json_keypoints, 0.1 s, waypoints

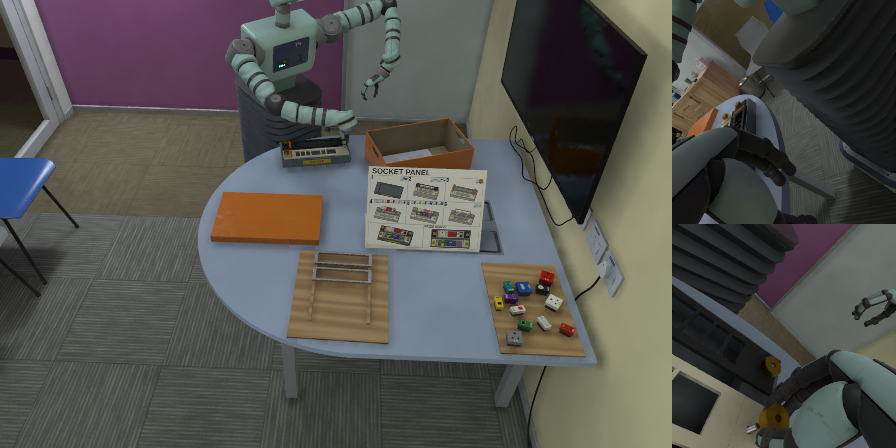R 501 14 83, 0 0 -100, -70 71 0, 16, tips 13 24 104, 20 53 106, 5 53 105. L 320 299 131, 0 -1 -100, 17 98 -1, 37, tips 13 -14 104, 20 -64 106, 5 -64 105. Base. Camera 2024 -1198 1419, -58 45 -68, 60 80 2
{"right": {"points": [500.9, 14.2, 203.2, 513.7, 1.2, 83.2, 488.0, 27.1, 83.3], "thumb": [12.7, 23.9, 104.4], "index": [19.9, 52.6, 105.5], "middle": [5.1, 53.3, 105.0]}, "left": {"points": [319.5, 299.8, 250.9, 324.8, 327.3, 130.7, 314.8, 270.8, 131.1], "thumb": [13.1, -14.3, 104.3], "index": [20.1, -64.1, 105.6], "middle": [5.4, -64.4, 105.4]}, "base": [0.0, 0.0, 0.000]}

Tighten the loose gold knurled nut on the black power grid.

{"right": {"points": [500.9, 14.2, 203.5, 508.6, 6.4, 83.5, 493.0, 22.1, 83.5], "thumb": [14.9, 43.4, 97.9], "index": [18.3, 43.5, 102.7], "middle": [4.4, 43.9, 101.2]}, "left": {"points": [320.2, 298.9, 251.2, 325.5, 326.5, 131.0, 315.2, 269.7, 131.4], "thumb": [13.5, -14.0, 104.1], "index": [20.1, -64.1, 105.7], "middle": [5.7, -64.0, 105.4]}, "base": [0.1, -0.3, 0.000]}
